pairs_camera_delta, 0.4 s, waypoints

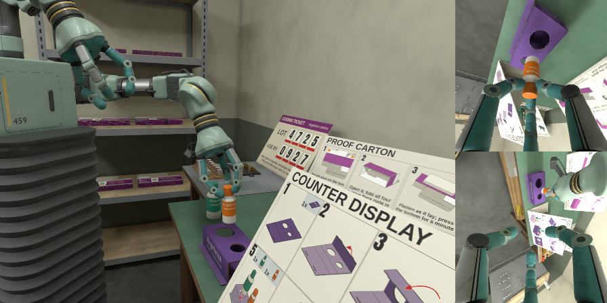R -227 -113 567, 49 86 10, 81 -42 -41, 54, tips 0 -35 146, 30 17 146, -30 17 147. L 2 88 676, 32 94 -11, 19 5 98, 22, tips 0 17 147, 17 -9 147, -16 -10 146. Base. Camera 413, 3 -97 -22

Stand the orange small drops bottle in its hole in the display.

R: position x=+0 y=+1 z=-1 grip=+1 thumb thumb_x=+0 thumb_y=+0 thumb_z=+0 index index_x=+0 index_y=+0 index_z=+0 middle middle_x=+0 middle_y=+0 middle_z=+0 | L: position x=+23 y=+43 z=-39 rotation rx=-1.0 ry=-3.2 rz=-1.1 grip=-15 thumb thumb_x=+0 thumb_y=-9 thumb_z=-4 index index_x=-12 index_y=+7 index_z=-7 middle middle_x=+8 middle_y=+5 middle_z=-3 | base forward=+0 left=+0 turn_left=+0.0
